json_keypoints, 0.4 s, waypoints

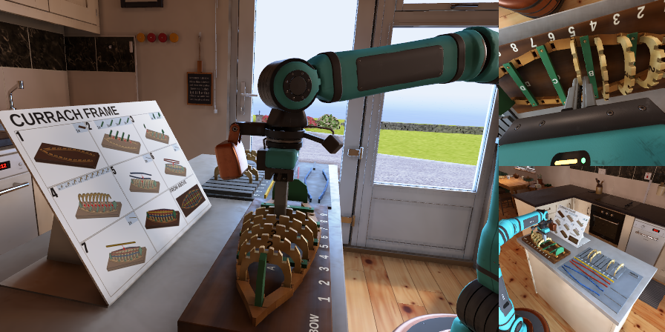R 603 249 88, -1 0 -100, 5 100 0, 5. Camera 573 828 309, 15 -96 -23, -99 -16 3
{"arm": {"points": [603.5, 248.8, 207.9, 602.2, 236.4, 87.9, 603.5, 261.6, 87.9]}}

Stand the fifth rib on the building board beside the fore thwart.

{"arm": {"points": [602.6, 249.2, 207.6, 601.8, 229.0, 87.6, 603.7, 269.2, 87.6]}}
